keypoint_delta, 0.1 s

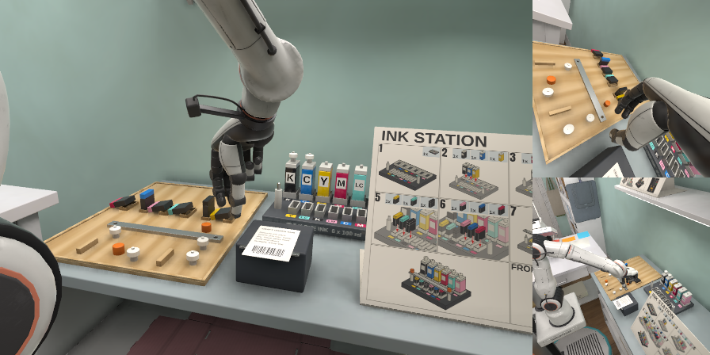R -64 246 655, 1 100 2, -39 -1 92, 37, tips 22 37 177, 33 96 178, 9 95 178, -14 57 94, -30 56 84. Base. Camera 347, 1 28 96, 100 -2 0

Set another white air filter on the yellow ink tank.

R470517464503498502496500488t500500500i500499500m500500500r500500499l500500500 B500500500
